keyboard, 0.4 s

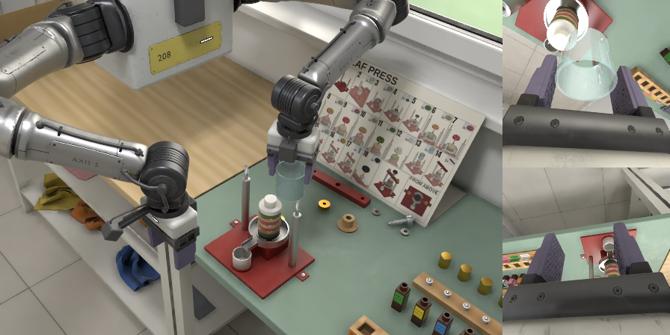R -124 748 700, 0 100 0, -68 0 73, 60. L 98 750 924, 1 100 0, 94 -1 -34, 64. Base. Camera 994, 1 63 78, 100 -2 0

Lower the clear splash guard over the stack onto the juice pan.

L> a34 f13 w5 e5 x3
